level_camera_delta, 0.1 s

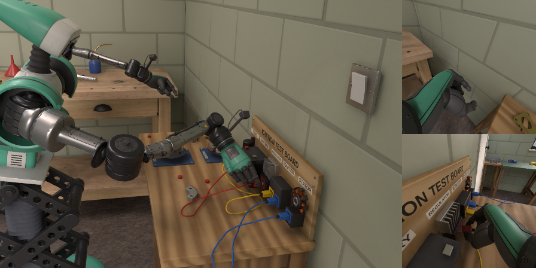R 185 544 1022, 55 83 6, 18 -5 -98, 2, tips 12 36 122, 16 62 126, 6 45 63, -10 43 55, -22 42 51. L -113 455 1669, 67 71 -22, -31 0 -95, 15, tips 14 -26 124, 15 -68 125, 7 -43 74, -10 -41 66, -22 -39 60. Base. Camera 598, 1 36 93, 100 -3 0

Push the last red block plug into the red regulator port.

R504503504500500499498t508524490i505471487m500500500r500499500l501499501 L502501501500500500501t499500500i500500500m500500500r500500500l500500500 B500500500
